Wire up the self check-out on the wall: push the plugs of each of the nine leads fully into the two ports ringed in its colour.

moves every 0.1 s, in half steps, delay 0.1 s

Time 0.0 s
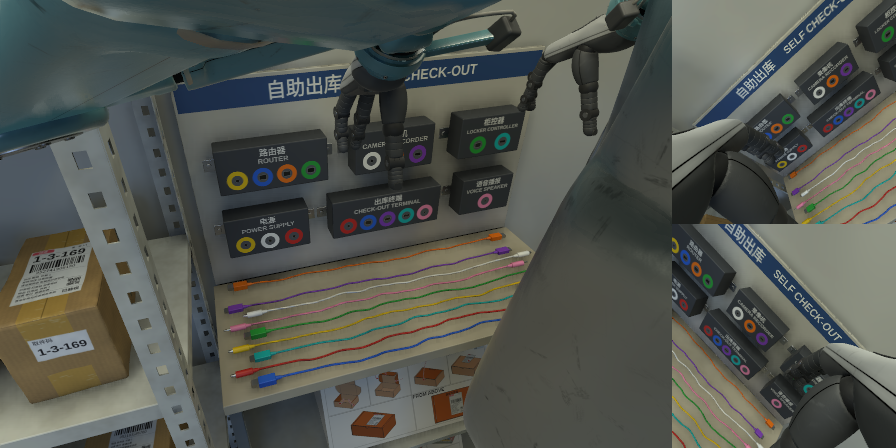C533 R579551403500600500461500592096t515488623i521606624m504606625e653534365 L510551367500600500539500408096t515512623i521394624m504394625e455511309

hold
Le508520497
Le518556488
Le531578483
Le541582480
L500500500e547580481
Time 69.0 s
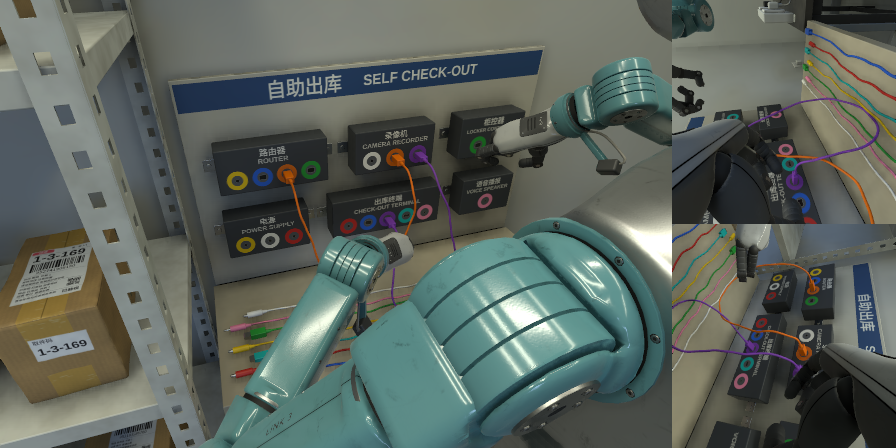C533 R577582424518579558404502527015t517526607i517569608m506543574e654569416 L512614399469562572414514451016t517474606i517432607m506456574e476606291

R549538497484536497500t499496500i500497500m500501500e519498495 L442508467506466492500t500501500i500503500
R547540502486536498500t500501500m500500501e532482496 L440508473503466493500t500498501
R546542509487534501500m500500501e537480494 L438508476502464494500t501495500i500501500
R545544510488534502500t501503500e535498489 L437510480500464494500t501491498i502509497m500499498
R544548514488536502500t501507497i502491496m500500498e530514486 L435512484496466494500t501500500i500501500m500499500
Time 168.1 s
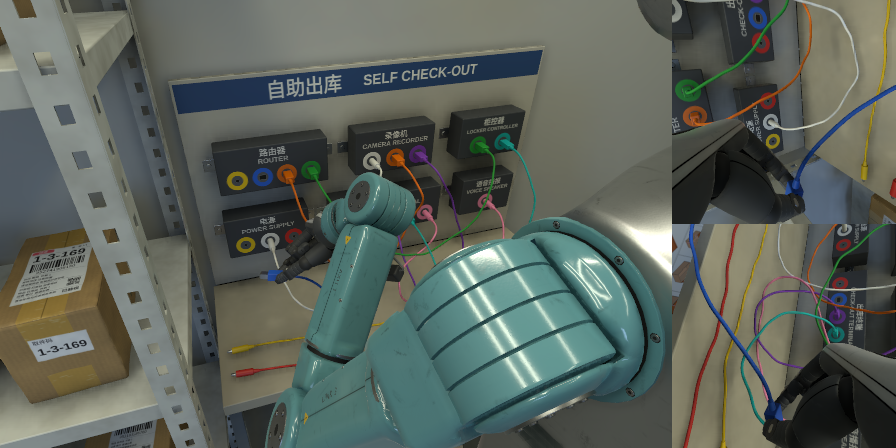C533 R583630413536575556412507547004t515534623i516560625m507545562e652620369 L478604382426565485502480402003t514466625i516440626m507455563e492614319

R444488489498470499500 L500466506495530502500
R446488490498470499500 L499468508497530503500
R446488490498470499500 L498470510497530501500
R446488490500470500500 L495470511500532500500
R444488489499470502500 L495472513501532498500
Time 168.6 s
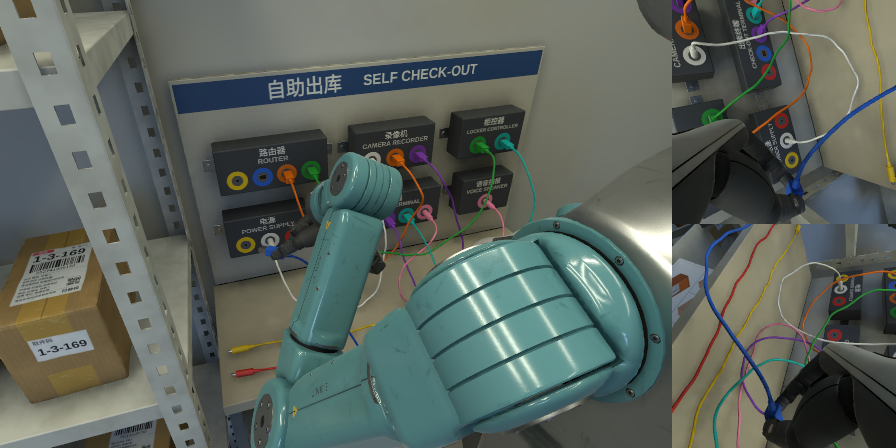C533 R568626410520575563403509521004t515534623i516560625m507545562e645619375 L477595385423564505475477406003t514466625i516440626m507455563e487611321

R446488490499470502500 L494474515501532498500
R446488488499470502500 L493476517503532499500
R445490487501470503500 L492480518503532497500
R445490487501470503500 L492482518502532494500
R446492488501470503500 L490484519503534493500
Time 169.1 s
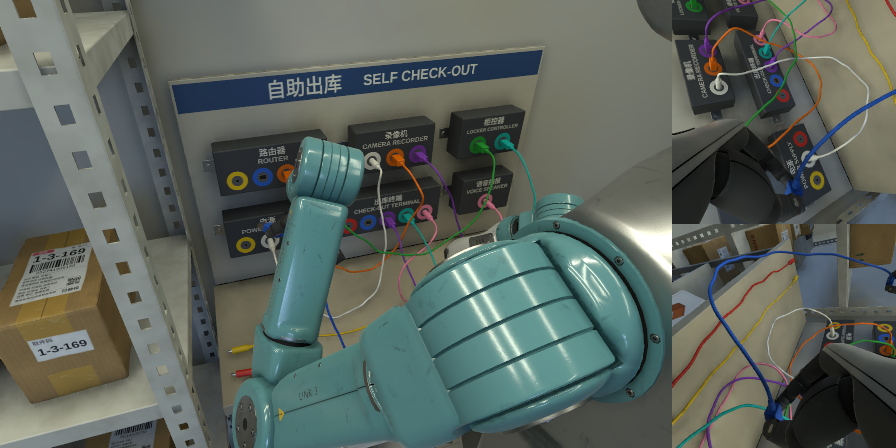C533 R552623407501575566400507494004t515534623i516560625m507545562e638617380 L476589390430565528448480417003t514466625i516440626m507455563e483608320

R446492488501470503500 L489486521505534493500
R445494486500470504500 L490488524506534492500
R445496487500472504500 L490490524504534491500
R436498501502482505500 L487494525504536491500e493492506
R431500514502492505500 L488496523504534491500
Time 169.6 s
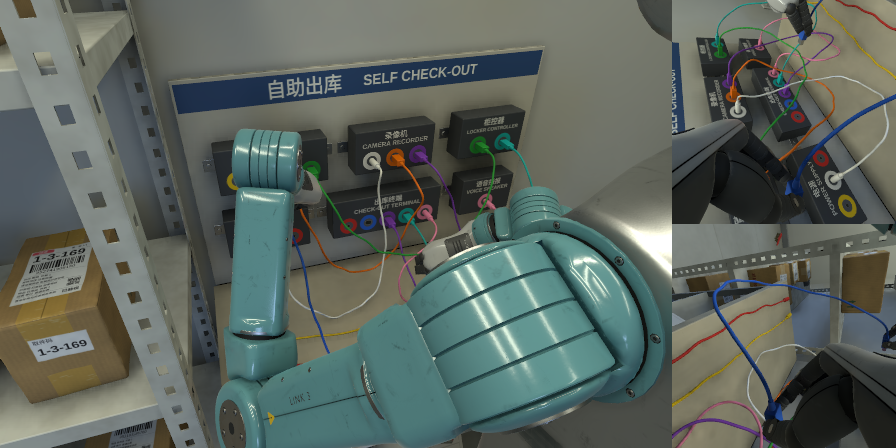C533 R537622405483574565405505470004t515534623i516560625m507545562e631614385 L474586397448569550423487437003t514466625i516440626m507455563e480606320

R454500511 L492498514503520493500t501487496i502513496
Rt501509498i501491497 Lt501488497i502512497
R500498500t501507499i501493498
Li502512496
hold
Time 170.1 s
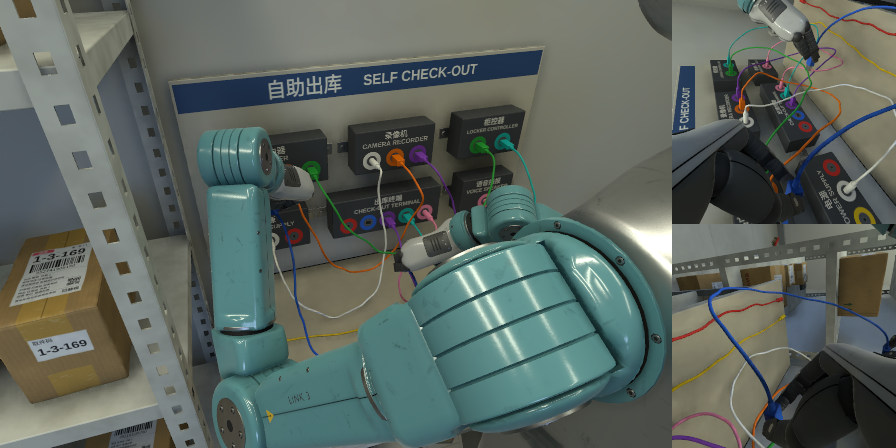C533 R530622406482573565405504469004t515533624i516560625m507545562e626613385 L473586399454569556418491444003t514466625i516440627m507455563e479605321

Rt501507498
R490500519499500502500 L498500506499510497500
R470500546500502504500 L494500515501524492500
R458500563502502505500 L486502522503532488500
R463502567502500505500 L486502522502536486500
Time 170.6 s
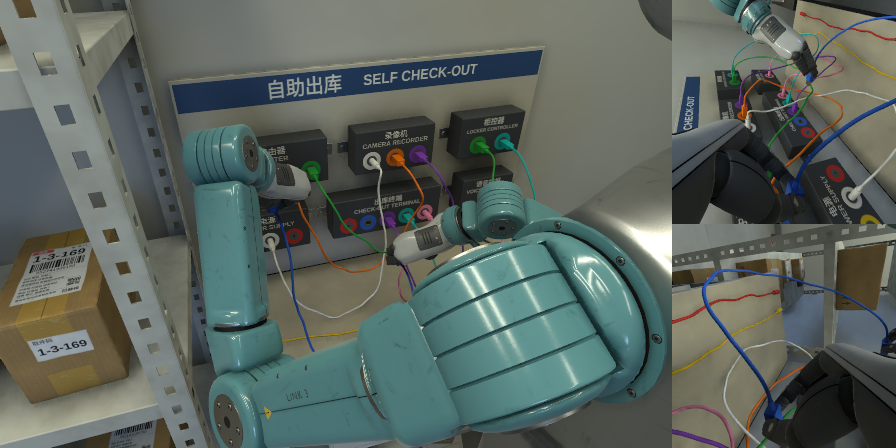C533 R525622414481573566404502470004t515534624i516560625m507545562e623611388 L472586402466571562410495456003t514466625i516440626m507455563e478603322

R474500563t501509497i502490497 L487498527502528490500
R479500556t501511497i502488496 L486496538502516496500
R482498547t501509498i501490497 L487498540500508500500
R488500538t501506498i501493497 L490498539
R492500525t501508498i501492498 L493498527
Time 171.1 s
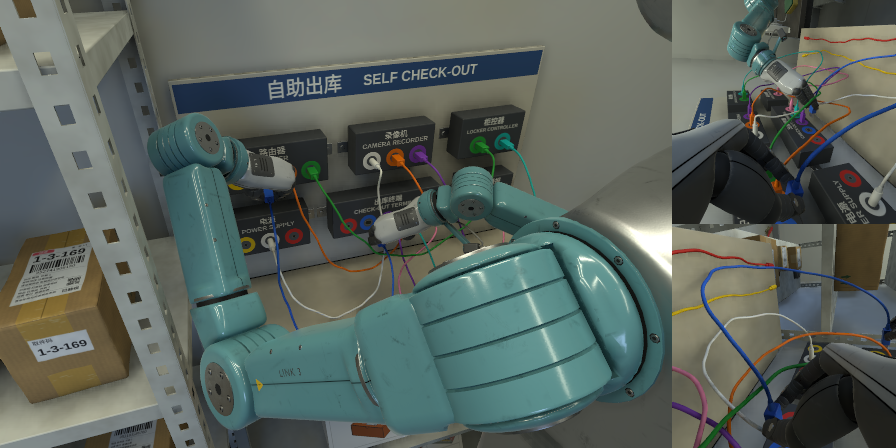C533 R520622428480572566405500470004t515534624i516560625m507545562e619605393 L469586411479572566404500471003t514466625i516440626m507455563e476597329

hold
hold
hold
hold
hold
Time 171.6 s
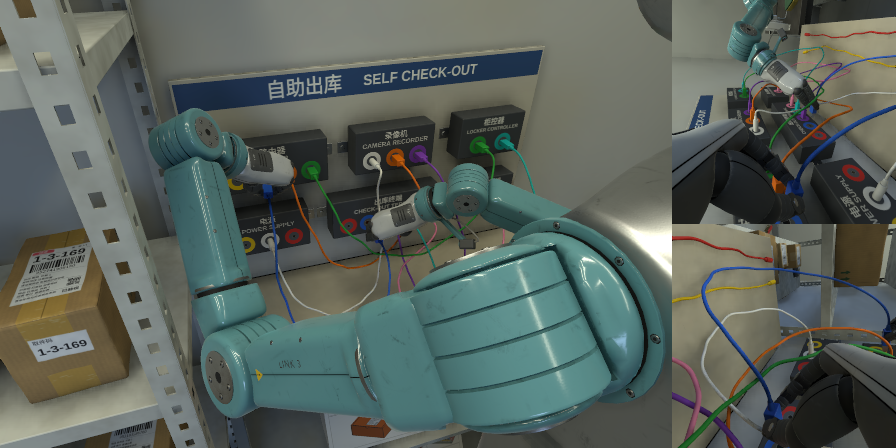C533 R519622429479572566405500470004t515534624i516560625m507545562e619605393 L469586413479572566404500470003t514466625i516440626m507455563e476596330

hold
hold
hold
hold
hold
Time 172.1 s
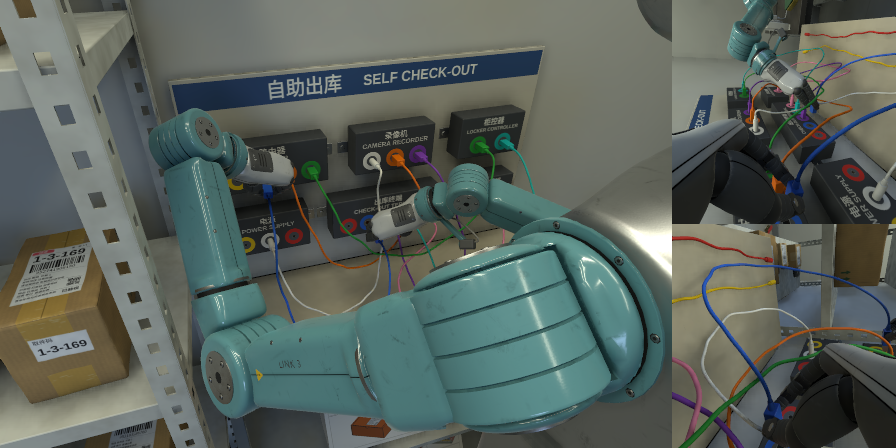C533 R519622429479572566405500470004t515534624i516560625m507545562e619605393 L469586413479572566405500470003t514466625i516440626m507455563e476597330

hold
hold
hold
R500500504 L498500504498500499500
R497500518497498501500 L493498517497502497500
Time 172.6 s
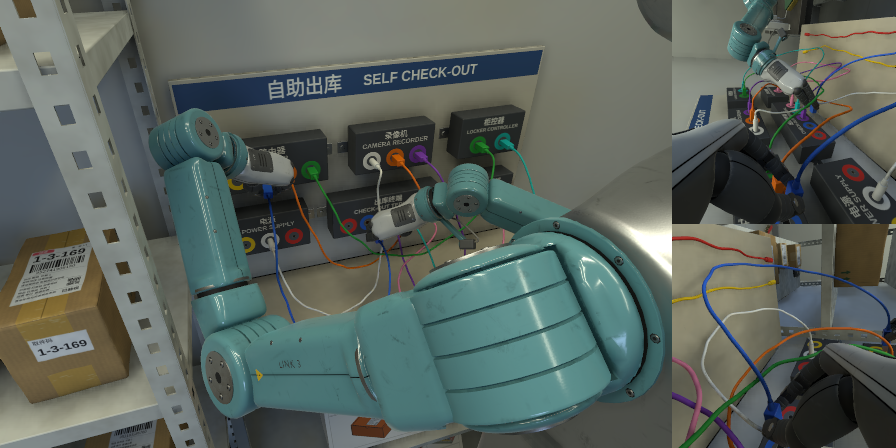C533 R519622430479572566405500470004t515534624i516560625m507545562e619605393 L468586413479572566405500470003t514466625i516440626m507455563e476596330

R494498534496496500500 L487496531493506495500
R494498534496496500500 L488498534
R494498526 L492498525
R495500513 L496500514500500500500
R497500507 L496498509t502487496
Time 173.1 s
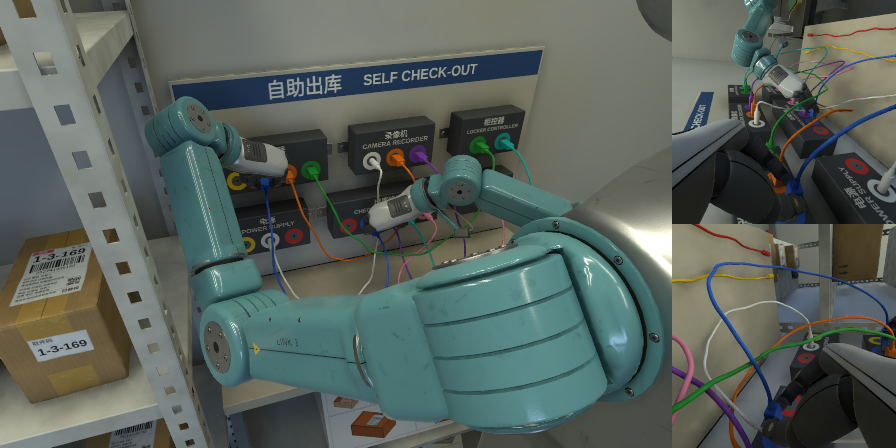C533 R517622436478574564405499468004t515534624i516560625m507545562e617601397 L466586419483575564404501473003t514466625i516440626m507455563e475591336

R498500506 L499500508
R498500506
R498500506 L500500504
Rt500510497i501490497
R500502506t501512496i502488496 L500502506
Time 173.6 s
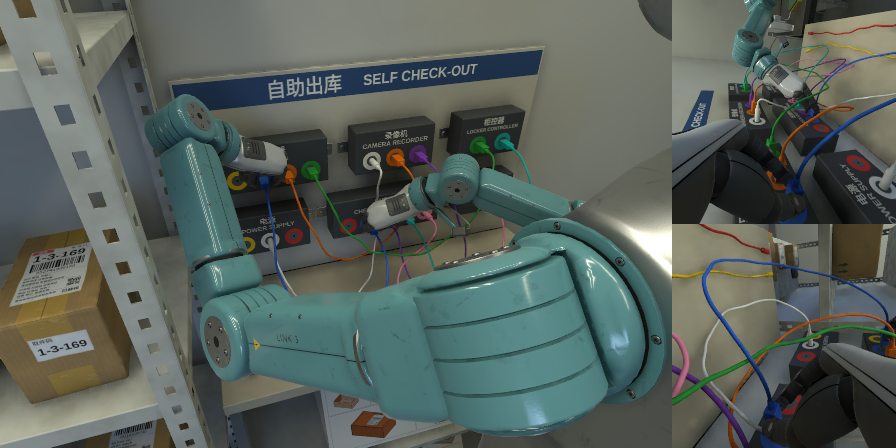C533 R517622437478574564405499468004t516534624i516560625m507545562e617601397 L466585421483575564404501473003t515466625i516440626m507455563e475590337

R500502506t501514495i502486495 Lt501486496i502514496
Rt501515495i503484495 Lt501484495i502516495
Rt501517494i503483493 L500500504t501482494i502518494
Rt501519493i503481492 Lt501480493i503520493
Lt502478492i504521492
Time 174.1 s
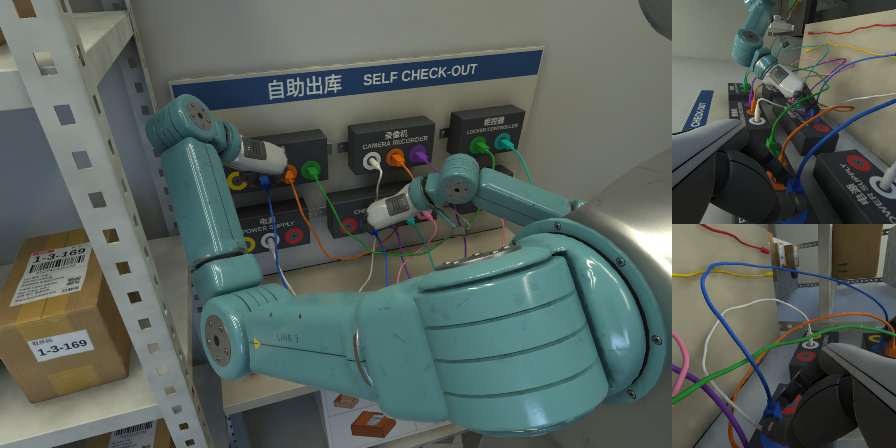C533 R517622437478574564405499468003t516534624i516559625m507545562e617601397 L466586421483575564404501473003t515465625i516440626m507455563e475590337

Ri503481493 Lt501477491i504522491
hold
hold
hold
R500500506502500496500 L500502504499500502500
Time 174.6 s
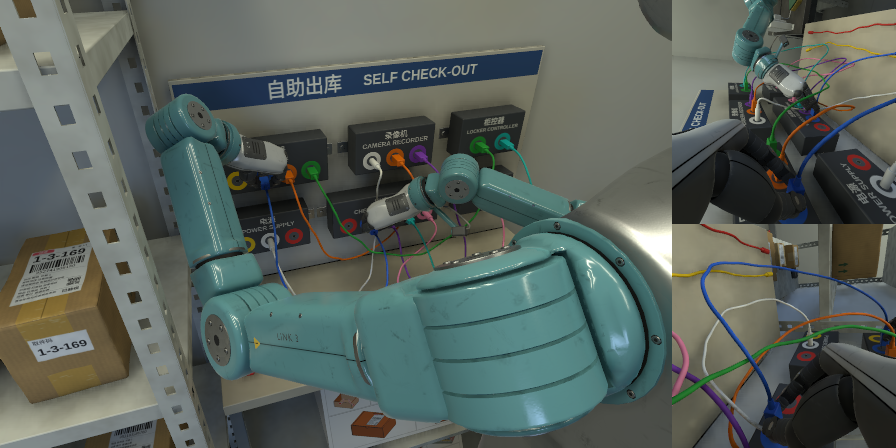C533 R517622437477574564405499468002t516535624i516560625m507545562e616601397 L466585421483575564404501473002t516465625i518440627m507455563e475590337

R499500508502500494500t502528488i505473487m500500501 L500502504498500504500t502469486i503531485
R498502510503500493500t504533484i507468483 L501500507497500507500t503464482i505536481
R498502510505500489500i507467483 L501500509497500512500t503463481i505536480
R497502512504500491500t503533484 L500500511498500510500
R498502514500500494500 L497502512498500506500
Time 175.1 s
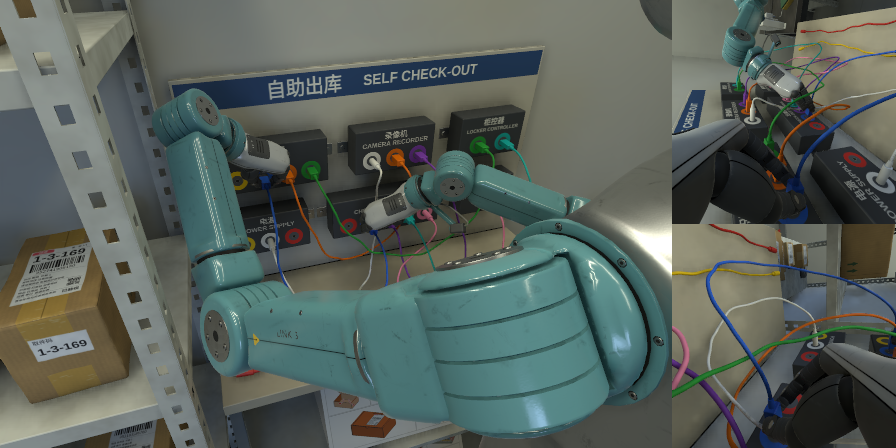C533 R517622438482574565406506467002t517535624i516559625m507545563e614598398 L466585421478575563404494473002t516464625i516440626m507455563e475589337

R499502517499502502500 L494502515501500498500
R500504520499502508500 L493504517504500491500
R502506520497500512500 L489504517505500487500
R503502523497500512500 L489502515505500489500
R501504524 L492502518
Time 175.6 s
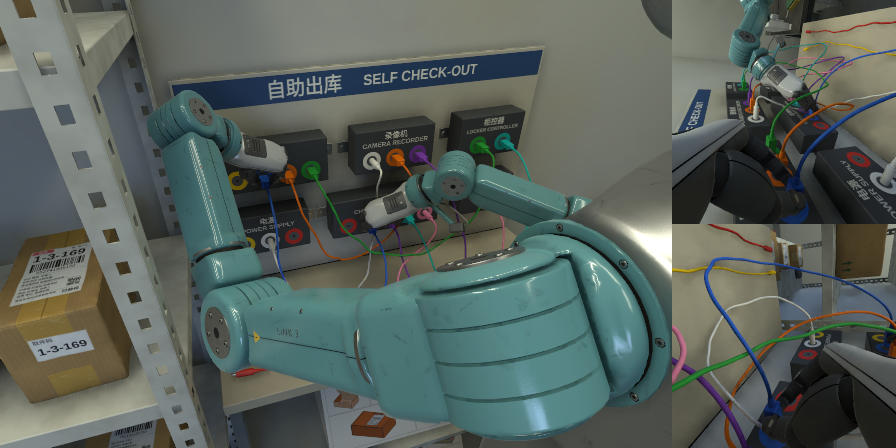C533 R516622439477574563406499467001t517536624i516560625m507545563e616599398 L465585422483575564404501474001t517464624i516440626m507455563e475588338

R497506527500502500500 L493504521500498500500
R498506530502502496500 L493504523500498504500
R499506532504502495500 L489506526500498504500t503465482i507538479
R500506535 L489506526
R500506535 L488504523
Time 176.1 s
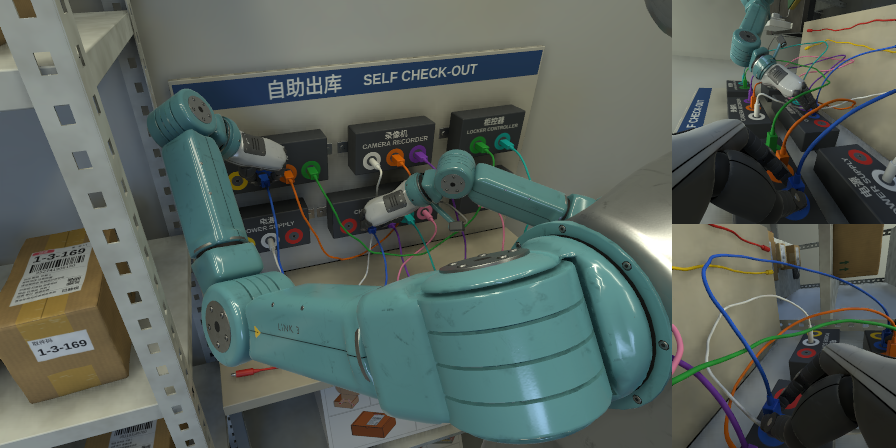C533 R516622440478574563406501467001t520536623i516560625m507545563e615598398 L465585424482575564404500473001t518464624i516440626m507455563e475587340

R500506537
R500508537 L490506524
R500508535 L490506524
hold
hold
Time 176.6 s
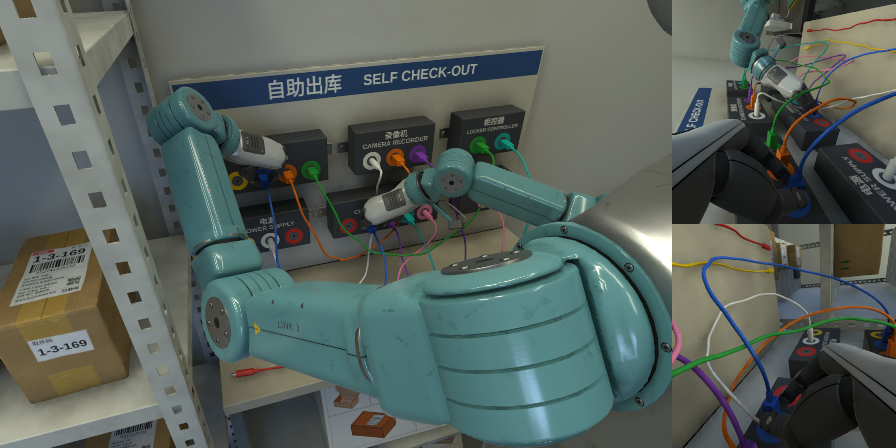C533 R516621440478574563406501466001t521537623i516560625m507545563e614598399 L465585424482575563404500474001t520464624i516440626m507455563e475586340

hold
R502506527497502501500
R503504523494500504500
R503502523491500507500
R503502523491500507500
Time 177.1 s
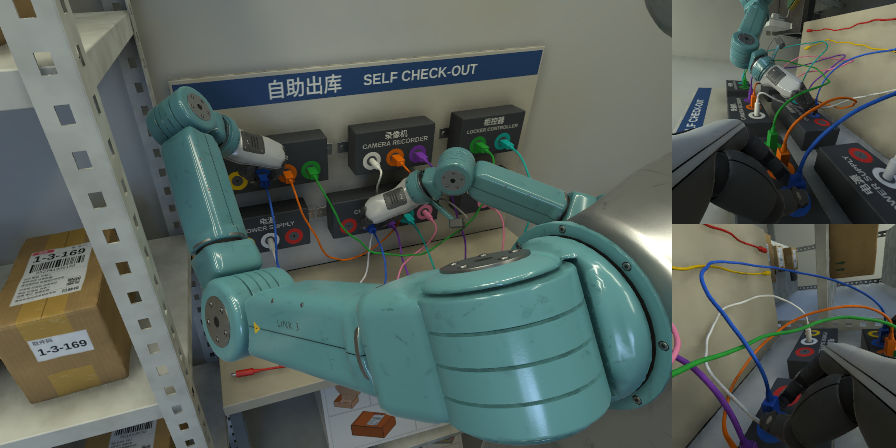C533 R516621440475576560406497466001t521537623i516560625m507545563e615598399 L465585425482575563403500474001t521464624i516440626m507455563e475586340

R503504523499494502500i507465482m500500499
R504506521510490498500
R502510520518494493500
R499512519522504490500
R494510519514514487500
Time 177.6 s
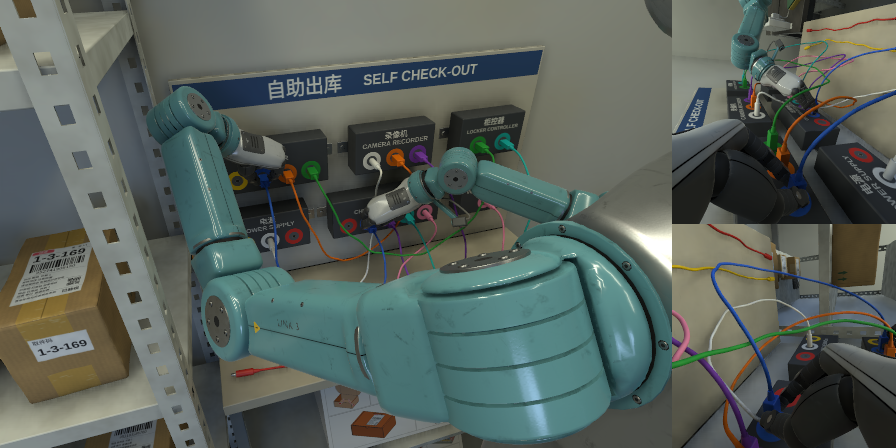C533 R516621440475572565408503461000t521538623i516561626m507545562e616597400 L465585425482575563404499474001t521464624i516440626m507455563e475586340

R493508521505520487500
R496504524495514491500
R499502528487504499500
R503504529491498507500t498532484
R506506533497494512500
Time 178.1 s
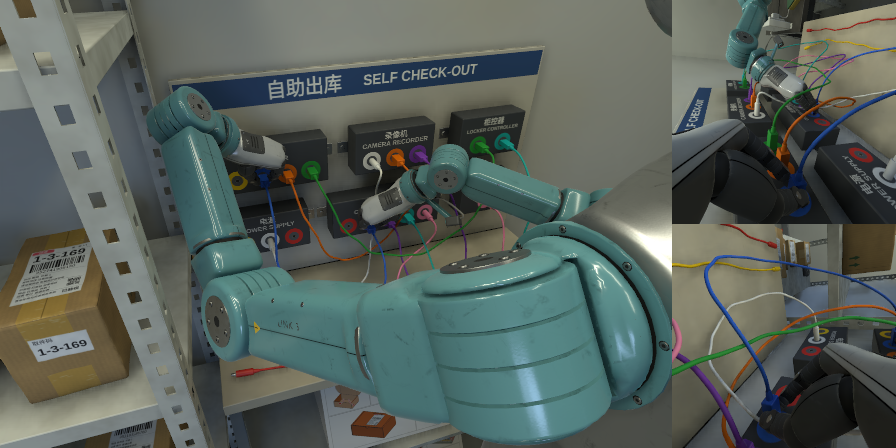C533 R516621441481576562406505466000t522538623i516561626m507545562e612596399 L465585425482575563404499474001t521464624i516440626m507455563e475586340

R505508535502496510500
R502508536
R500510530
hold
hold
R500506515t498531485i507464481 L496504509t499471487i505531485e506504502
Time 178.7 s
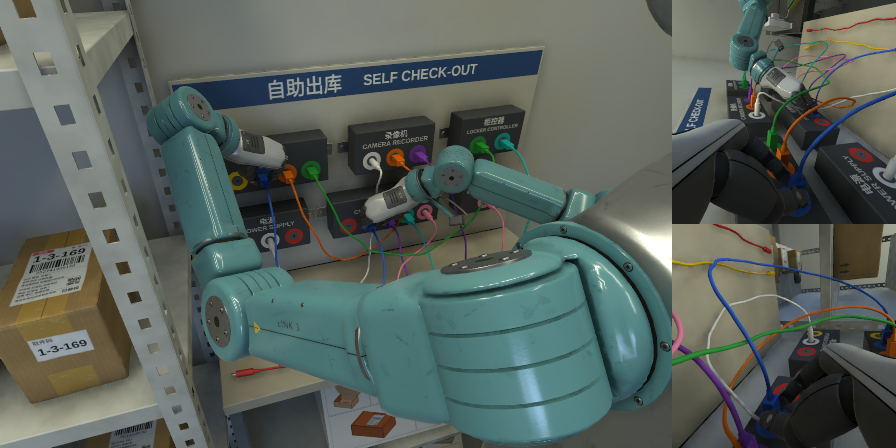C533 R516621442476575562407501463000t522538623i516561626m507545562e614597400 L465585425482575564404499474001t521464624i516440626m507455563e475586340

R500502504t497524490i505471487m499500502 L500502500t499489496i501513496e505510498
R501502503t495507497i502488495m499499507 L500500500t500501500i500499500
Rt494493500i500503499
Rt494490501i500505500m500499509 Lt501501500i501498500
Rt494490501i499505500 Lt500501500i500498500
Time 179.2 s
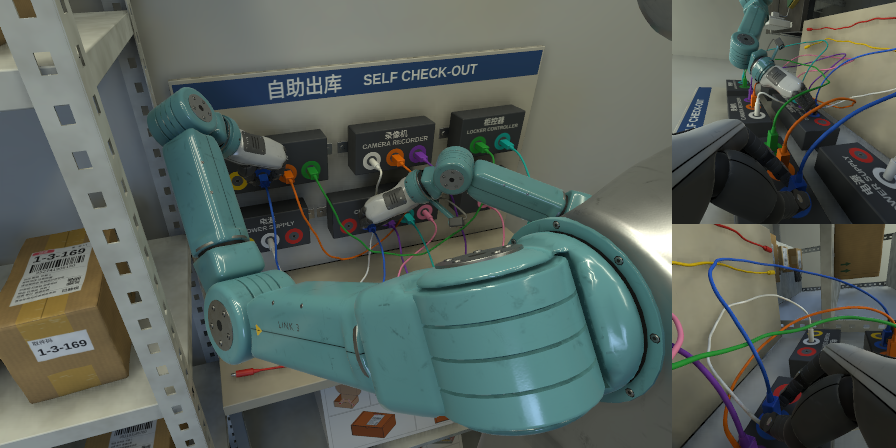C533 R516621442477574563406501465004t518534623i516563625m506544569e615597399 L465585424482575564404499473005t521466625i516438627m507455563e475587340

Rt498494501i499504500m500500505 Lt499504499i499496499m500500501
R503498499t498496501i500501500 L501500498t496507500i499495499m500501505
R505488489t498497501i500499500 L504488486t495506500i499497499m500501507
R509476473 L507476473t496503500m500501504
R514468456t499500500 L512466455i500501500m499502504
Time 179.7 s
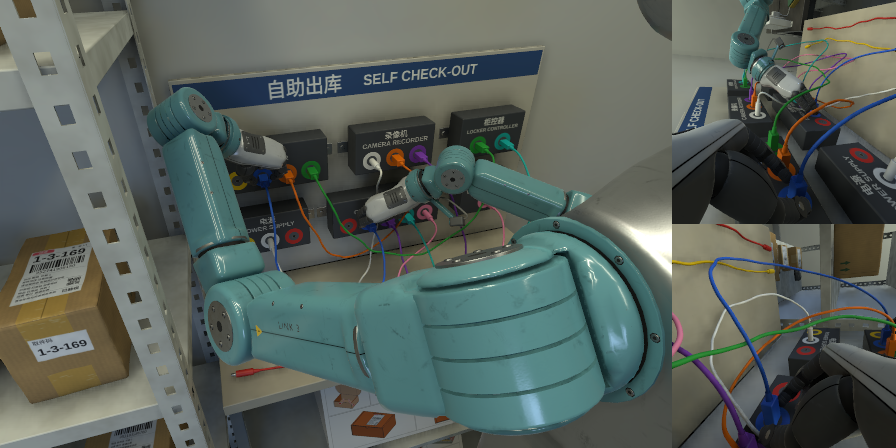C533 R517620440477574563406501465014t514526625i515567625m506543575e616598399 L465583423482575564404500473013t517472624i515433626m507457568e475588339

R519466445t501502500 L516464446t499500500m499501504e483504473
R519470445 L517470444t499500500e475502461
R516478452 L514478452e472500458
R508488471 L508490471m500499502e483498473
L504498491
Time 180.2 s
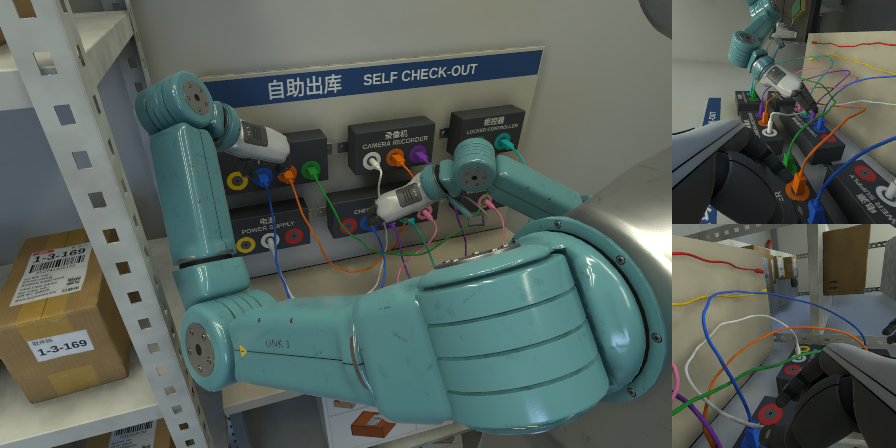C533 R521612427477574563406501465012t515528625i515566625m506543575e619601398 L469576410481575564404499472012t515473624i515433626m506458572e470589330

hold
R500502500 L500500500m500499501
hold
hold
hold
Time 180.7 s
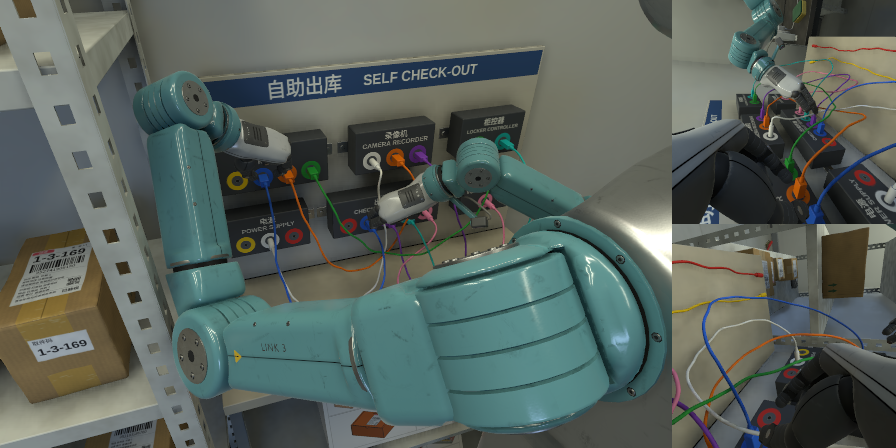C533 R521612427477574563406501465012t515528625i515566625m506543575e619601398 L469576409482575564404500473013t515473624i515434626m506457574e470588330

L498498499
hold
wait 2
Lt500501500i500498500
Lt500509502i499489502
Lt499523502i499475501
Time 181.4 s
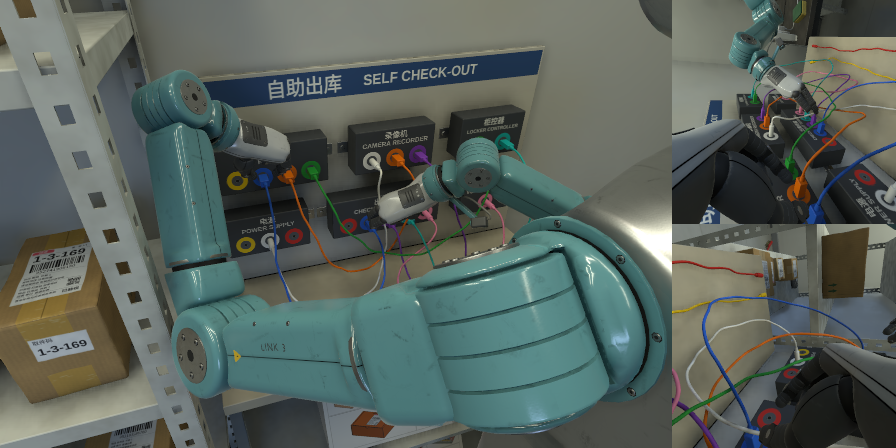C533 R521612427477574563406501465012t515528625i515566625m506543575e619601398 L469575409482575564404500473014t515473624i516433626m506456574e470588330

Lt500533499i500467498
Lt500530497i500473496
Li501484497
Lt500509498
hold
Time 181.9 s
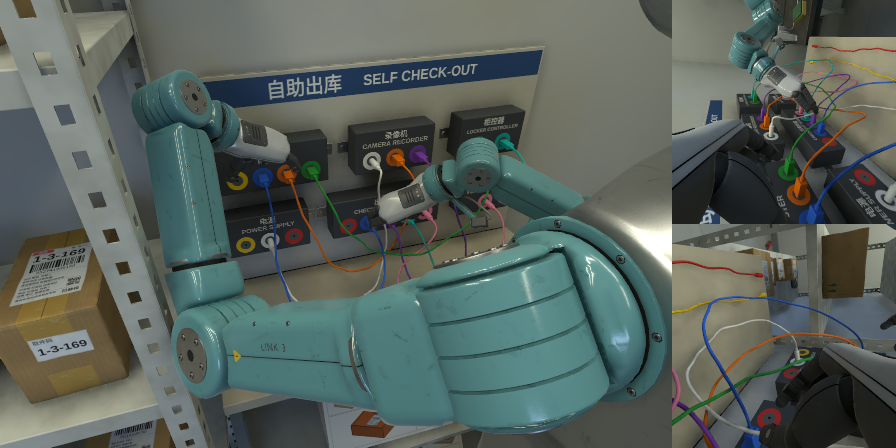C533 R521612427477574563406501465012t515528625i515566625m506543575e619601398 L469575409482575564404500473070t515510623i515394624m506456574e470588330

hold
Rt500499500i500502501
Rt500491501i499512502
Rt500477501i499525501
Rt500466499i500533498
Rt500469497i501527496
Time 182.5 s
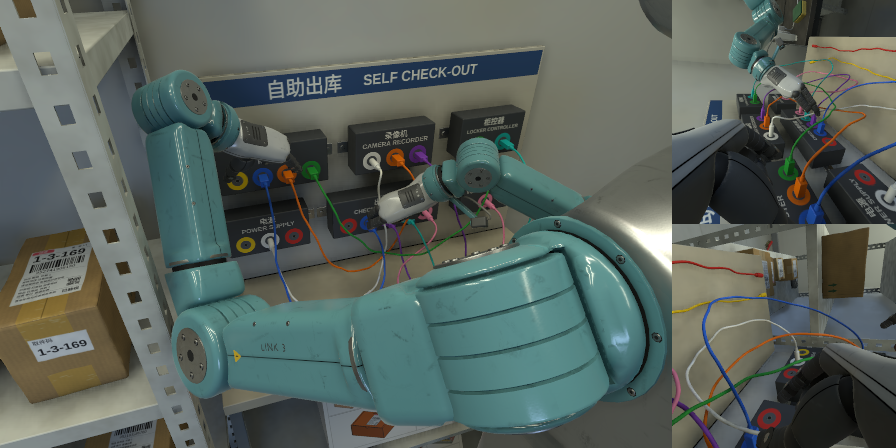C533 R521612427477574563406501465035t515513626i514584627m506543575e619601398 L469575409482575564404500473071t515512623i516396624m506456574e470588330

hold
hold
hold
Ri500501500
hold
R501500498500502500500t500507501i499490502 L500502500500498500500t500493501i499504501
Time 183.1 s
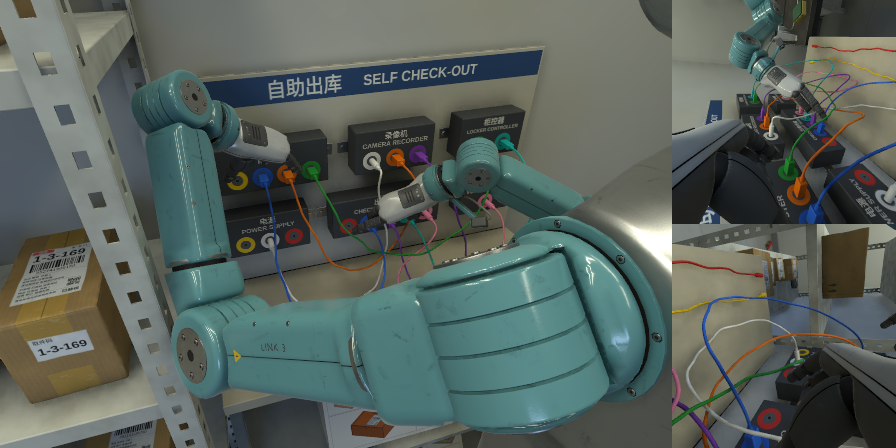C533 R521612427477574563406501465071t515488623i515606623m506543575e619601398 L469575409482575564404500473071t515512623i516396624m506456574e470588330

R511500489497516501500t500513501i499484502 L500512494499484497500t500487501i499509501
R523500477495530502500t500514500i500484497 L499522487497470497500t500486500i500513501
R536500467494536504500t500512495i500488491 L497526481493464495500t500488495
R545500465494536504500t500512488i501489484 L494528482494462493500t500488489i500504498
R559504464493538506500t501512484i501490486 L495534481492462492500t501488484i500505490
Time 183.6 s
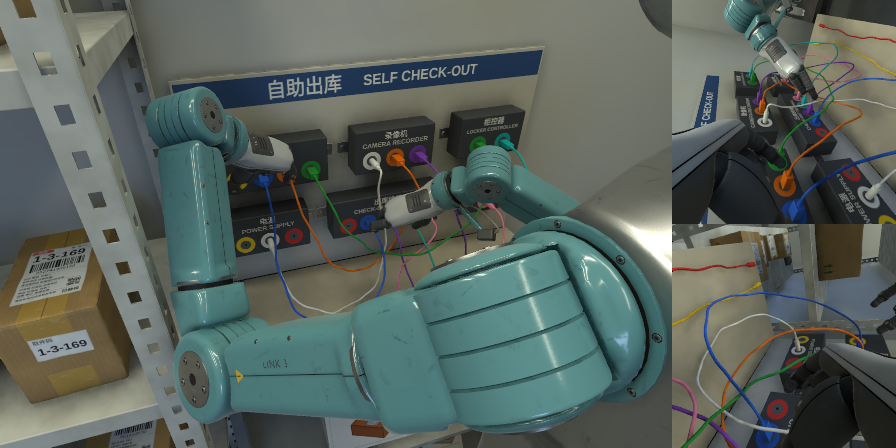C533 R529612421490577564401498488040t515508619i515582616m506543575e620607392 L468581406470578555413502450044t515492620i515411626m506456574e471594324

R568506463493538506500t501510487i502490491 L495540476490462493500t501490487i500510483
R575508466493536506500t501511492i501490497e540524482 L495544472490462493500t501489492i501510484
R576508474493536506500t501510497i501490500e545518491 L493548471490460493500t500490497i501509490
R579512481493538506500t501511499i500495500e545520480 L493550471490462493500t501489499i501510497
R582514487493538506500t500506500i500498500e541524465 L491550470490462492500i501510500
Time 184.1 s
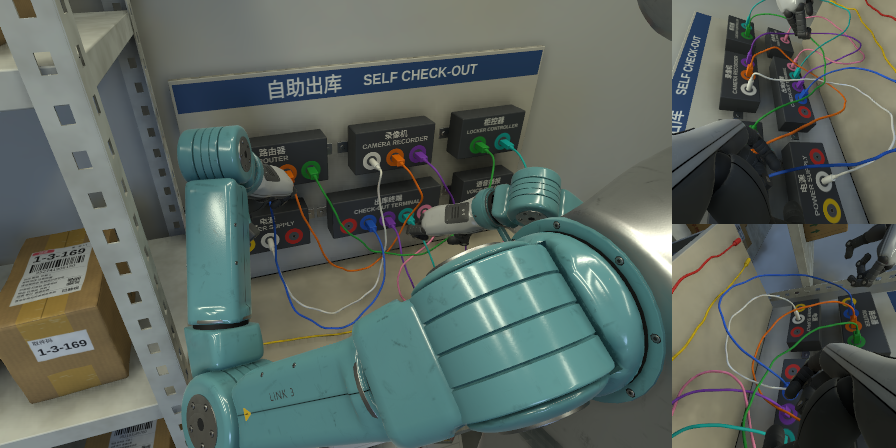C533 R549614413506581559403491522016t517524606i517568608m506543575e630614385 L466593398458584535436501423019t517476607i516426608m506456574e474602316

R582516491494536504500t500500499i501496498m500500498e540528456 L492550468492462492500t500502500i500501499
R583518498494536504500t499494500i500498500m500500499 L491550470494462493500t500498498i501506497m500500498
R582520506495538502500t500499500i500498500 L490550472494462493500t500504500i501504500m500500501e528530475
R582520511495538502500t501503501i500500501m500500501 L490550472494462493500t500498500i500504501m500500501e532530476
R581520514495538502500t501504500 L490552472496462494500t500499500i500501500m500500501
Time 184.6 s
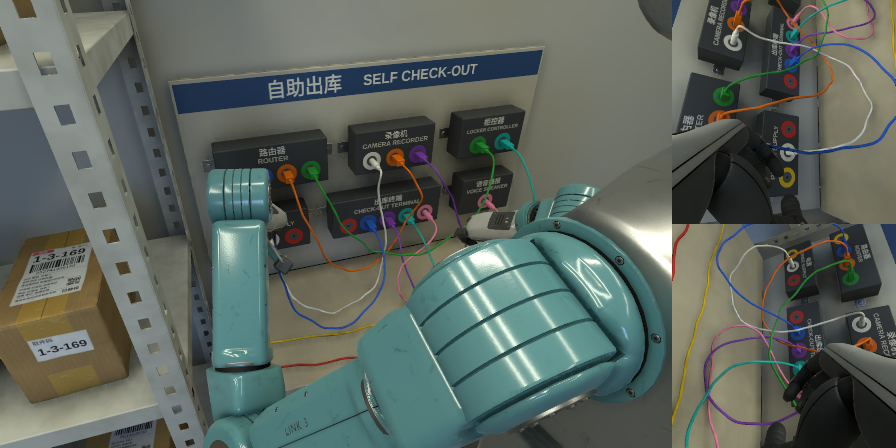C533 R571619413521584550416489554014t517525606i517565607m506543574e642619375 L463606389456589515467499406014t517474606i518434607m506456574e481610309

R581522519495538502500t500502499i500497499 L490552472497462497500t501489497i501508496m500500497
R579524518494538500500t500508497i501490496m500500498 L490552472499462497500t500498500i500501500m500500499
R577528517494538500500t500501500i500498500m500501500 L489550474499462497500t501496499i501505499m500500499
R576532515494538500500t500500501i499503501m500500501 L489552474499462497500t500503502i499496503m500500502
R575538512492538499500 L489554474498462499500i499497501
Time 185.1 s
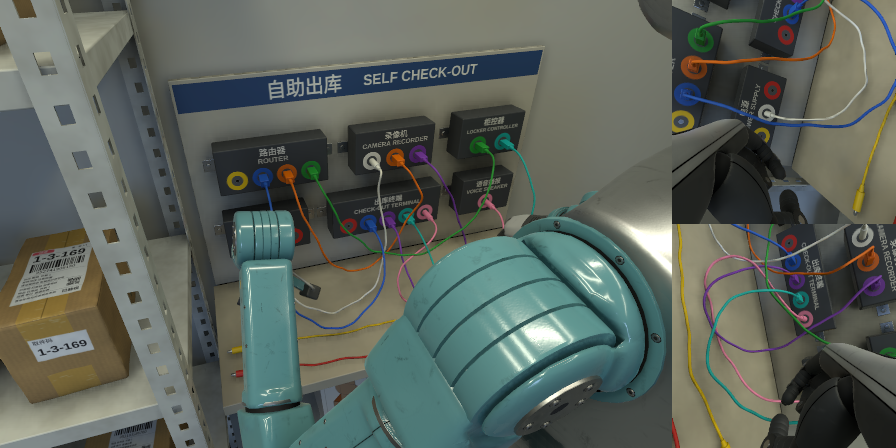C533 R593626416535587535440492580008t517530606i518562607m506544574e653620368 L460620381457590498502499400006t518468605i518438606m506457573e490616301

R570544510492538499500 L490560472500468500500
R563548505492538499500 L489564469501476503500t500502500i500499500
R550548499492538499500 L490568467500486504500t500501500
R536546496494536500500e498506480 L491568470502494505500
R523544492496522500500 L493560480
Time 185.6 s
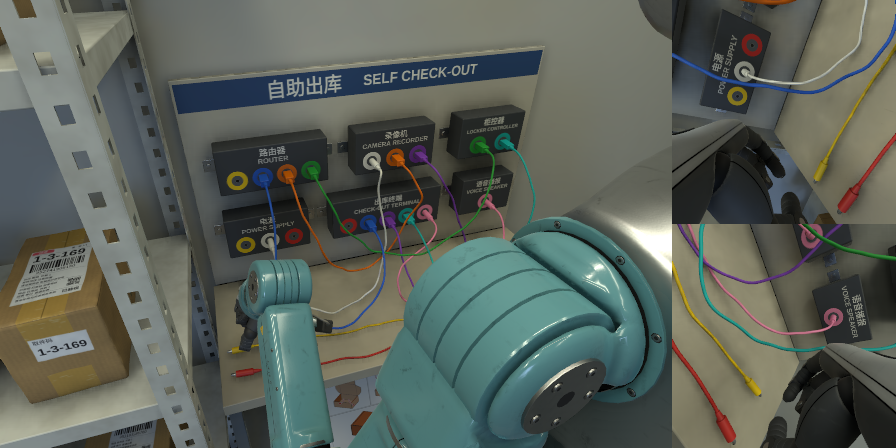C533 R608638417544589514470499596010t517529606i517565607m506543575e658621361 L458637373456589490521500402010t518471606i518435608m506457574e499620290

R513540490 L495548487
R505524493 L498526495
R502508496500500500500
hold
R500500500
hold
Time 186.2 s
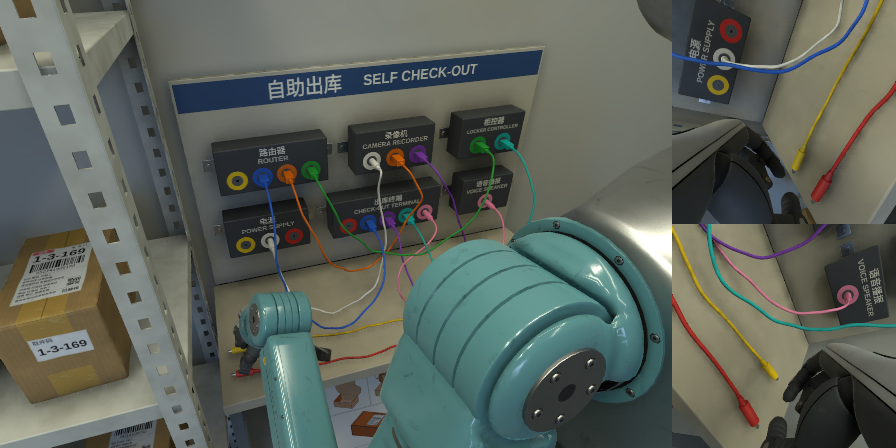C533 R610644415544589512474500597010t517529606i517565607m506543575e659621358 L457643371456589491521500402010t518471606i518435608m506457574e502621287

L500500500
R499512502 L500512500
R497534501 L502536501
R498548499 L504550502
R498550499 L502552501
R500542500 L500544500500502500500
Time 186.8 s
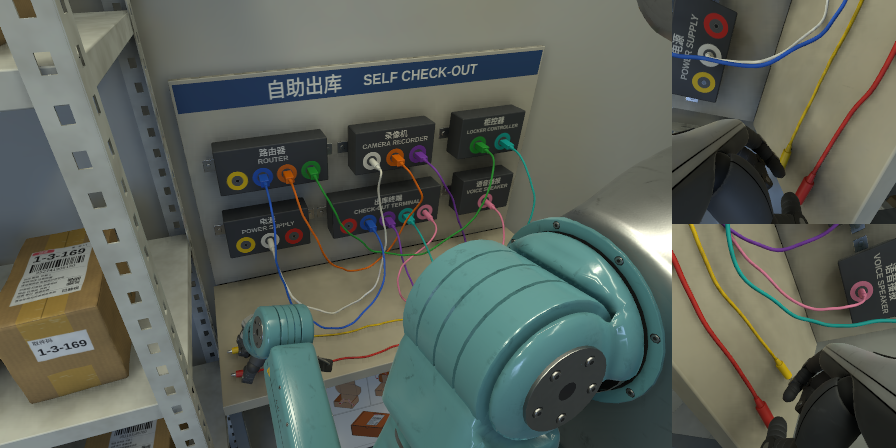C533 R610652415544589512474500597010t517529606i517565607m506543575e660621355 L457652372456589491521500402011t518471606i518435608m506457574e504621285

R500530500 L501532498
R500518500 L500520500
R500508500
hold
Ri500500501
Rt501500501 Li500499501
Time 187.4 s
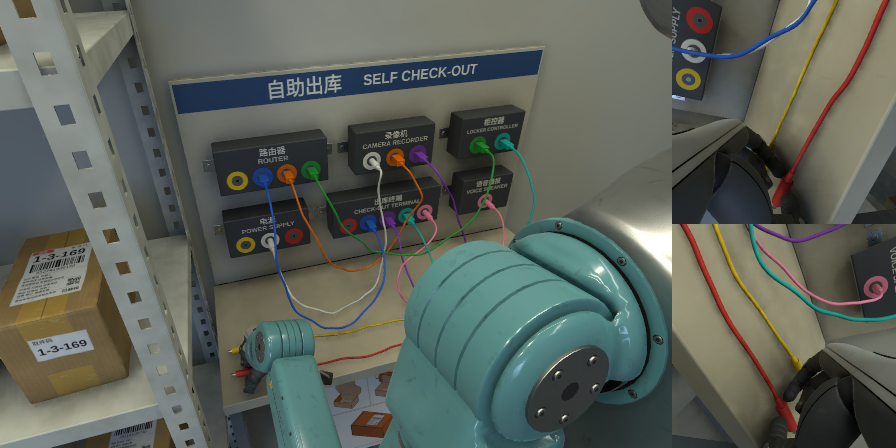C533 R610656415544589512474499597010t517529606i518565607m506543575e661621354 L457656372455589492520501402010t517471606i518435607m506457574e505621285

Rt501505500i500496501 Lt500495501i500504501
hold
hold
Ri500496501 Lt501498500i501505501
Ri500496501 L502508496
Rt500501501i500496501 Lt501499500i501505501
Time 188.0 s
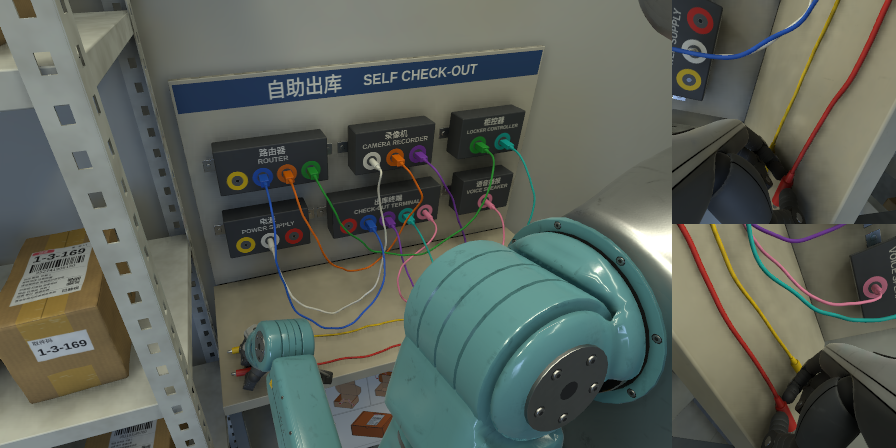C533 R610656416543589513474499597003t518534606i518561607m506543575e661621354 L457656372455589492520501402003t517466606i518440608m506457574e505622285

Rt500502501i501496501 Lt500498500i500505500
Rt500503500i501495500 Lt500502500i499500500
Rt500499500i500500501 Lt501500499i500501499m500500499
Rt500500499i500499499m500500499 Lt501498498i501503498m500500497
Rt501502498i500497498m500500497 Lt501497498
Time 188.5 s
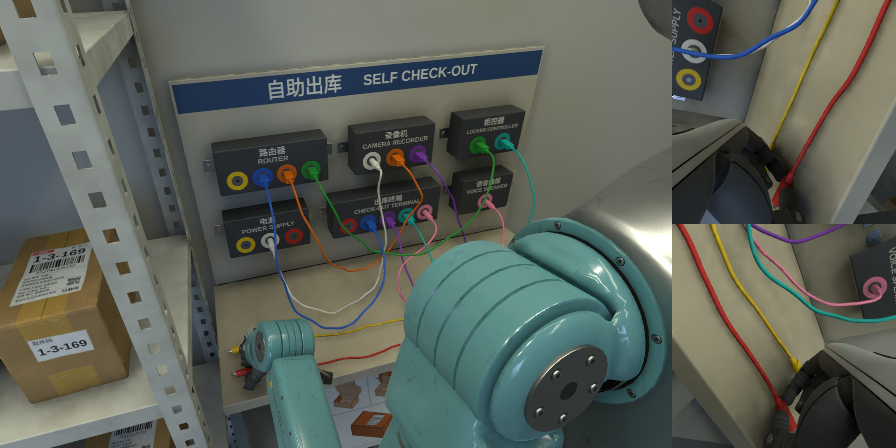C533 R610656416543589513474499597001t517535606i518559607m506543574e661621354 L457656372455589492520501402002t517466605i519442607m506456573e505622285

Rt501503498 Lt501496499i501504499m500500497
Rt501503499i501496499m500500497 Lm500500497
Rm500500497 Lm500500497
Rm500500497 Li500504499m500500497
Rm500500497 Lm500500497
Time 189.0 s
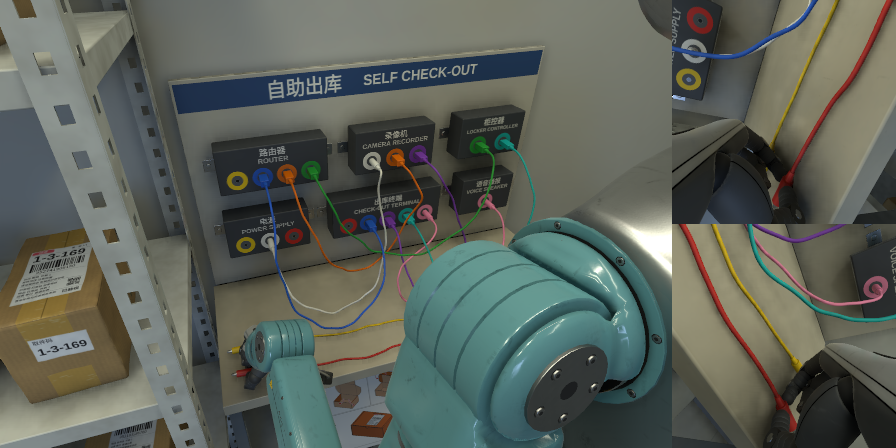C533 R610656416543589513474499597001t518535605i519559606m506543570e661621354 L457656372455589492520501402001t518465605i519442607m506456568e505622285

Rm500500497 Lm500500497
R497498497t501506498i501494498m500500497 L503498499t501494498i501507498m500500497
R493482495t501507497i501492497m500500497 L509482499t501492497i502508497m500500497
R488460493498496499500t501508497m500500497 L514460502499502502500t501492496i502509496m500499498
R482440490501494498500t501506498i501494498e487500521 L518440503499506502500t501494497i501506497m500499498e497500507
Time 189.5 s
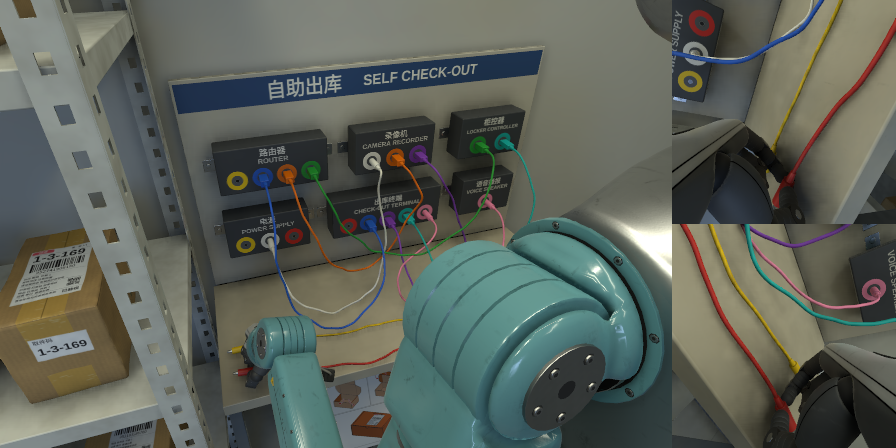C533 R608652415544589512473500596000t518535606i518558607m506543565e659622355 L459652372455589491519500402000t518465606i519443608m506456564e505622285

R475432483501488498500t500503499i500497499m500501498 L528432501499512502500t500496498i500504498
R467430471500482496500 L543432496499518502500
R460436466498478495500m500501499e454512496 L554438497499522502500
R453446473498478495500i501496498e435516479 L553446507499522502500t501495498i501505498
R445462481499476493500e436514482 L544460514499524502500t501494497i501506497
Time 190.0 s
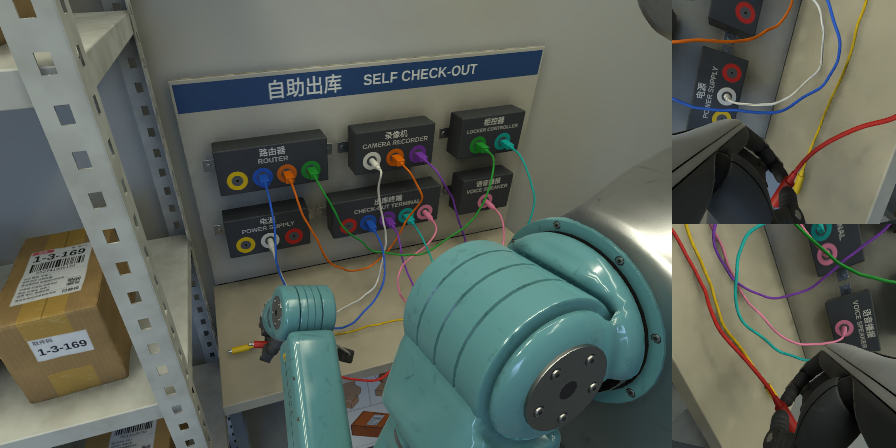C533 R599635408544588519458502591001t518535606i518558608m506545563e650624356 L470635372453588499503500400001t518465606i519443608m506455563e502621285

R440480483499472493500 L532478516499528502500i501505497
R434492481499468493500i500497498 L526490515496530505500t500496498i500504498
R425494482499468493500 L525490519494530508500
R420492484498468495500 L523490523493528512500
R417492487498470495500 L524490525490528519500
